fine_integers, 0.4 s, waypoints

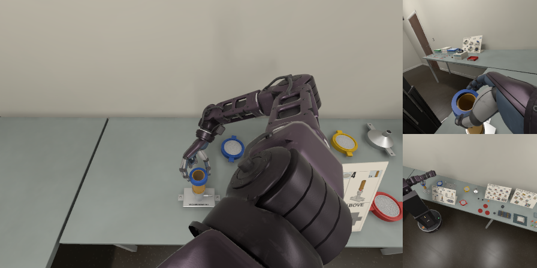R 272 -263 1071, -62 45 -64, 59 81 -1, 53, tips 12 5 105, 20 70 105, 6 71 105, -9 36 47, -18 35 42. Base. Head -52 53. Camera 97 -62 1642, 38 -47 -80, -78 -62 0
27171,-26313,107053,-7161,-21698,-3212,5291,1216,483,10461,1971,7008,10526,570,7061,10514,-885,3581,4697,-1842,3485,4249,0,0,0,-9013,9203

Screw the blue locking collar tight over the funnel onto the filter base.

27239,-26383,106174,-7622,-23094,-2792,3792,1373,2387,10353,1824,6024,10457,549,6139,10366,-904,3604,4690,-1811,3487,4245,-1,-1,0,-9009,9202
